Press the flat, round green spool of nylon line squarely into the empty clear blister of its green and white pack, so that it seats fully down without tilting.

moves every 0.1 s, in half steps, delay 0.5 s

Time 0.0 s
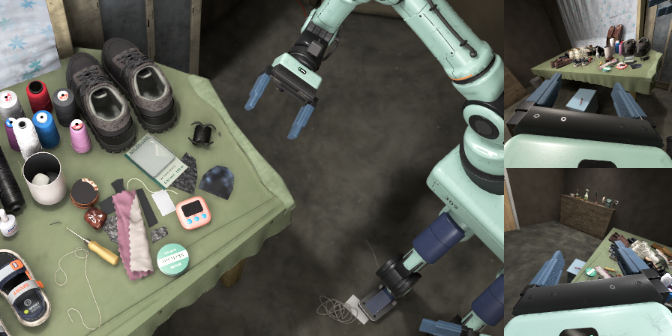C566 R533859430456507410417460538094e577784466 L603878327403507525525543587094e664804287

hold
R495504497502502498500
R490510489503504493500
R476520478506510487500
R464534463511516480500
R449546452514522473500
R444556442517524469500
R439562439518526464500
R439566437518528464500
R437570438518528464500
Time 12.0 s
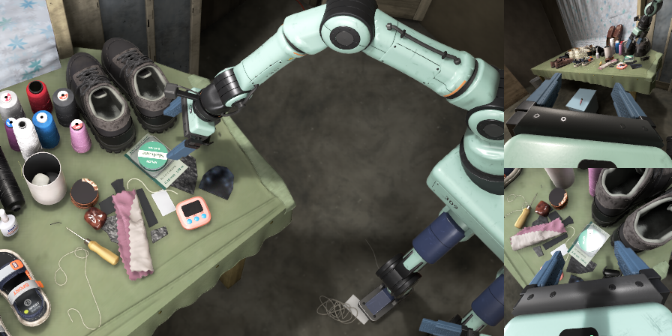C566 R484908446447584494490501599094e561800451 L603878327403507525525543587094e664804287

done
